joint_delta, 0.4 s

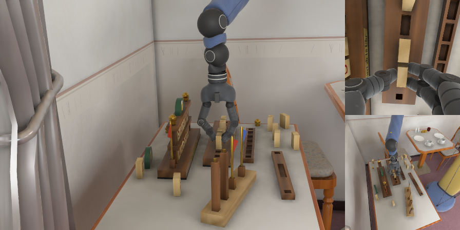R joints 82 53 -115 97 -60 -8 -30, 692 -409 71, -2 0 -100, -96 29 2, 13, tips 0 -19 176, 15 17 178, -15 16 178. Torso joints 862. Base. Camera 978 854 541, -10 -95 -29, -99 12 -5

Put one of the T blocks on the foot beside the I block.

R500500500500500500500509t500496500i500504500m500504500 B500500500
